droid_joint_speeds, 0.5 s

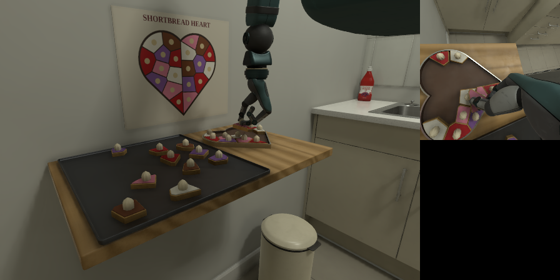R joints 25 52 118 10 125, 450 -159 69, 52 31 -80, -69 -41 -60, 0, tips 47 35 121, 20 45 118, 5 40 64. Torso joints 841. Base. Camera 26 406 234, 68 -68 -30, -71 -71 -1

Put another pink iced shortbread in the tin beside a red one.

[0.30, 0.03, 0.09, -0.13, -0.30, 1.00, 0.000, 0.000, 0.000, 0.000, 0.000, 0.000, 0.000, 0.000, 0.000, 0.000, 0.000, 0.000, 0.000]
